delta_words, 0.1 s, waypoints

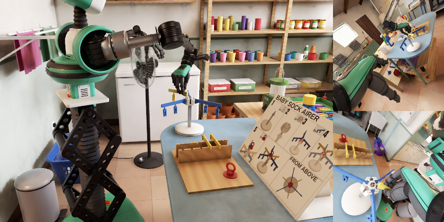R 76 378 1292, -3 99 -12, -56 -11 -82, 2, tips 15 37 124, 23 54 125, 7 55 125, -10 43 56, -22 42 51. L -87 280 1710, 19 97 -17, -75 26 61, 96, tips 15 12 123, 21 -106 124, 4 -106 125, -13 -107 122, -28 -104 102. Base. Camera 585, 0 35 94, 100 1 0

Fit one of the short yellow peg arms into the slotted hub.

R down 10 near 1 tipright 1 close 2t502509497i499495498m499496498r500500500l500500500 L up 1 tipaway 0 B500500500
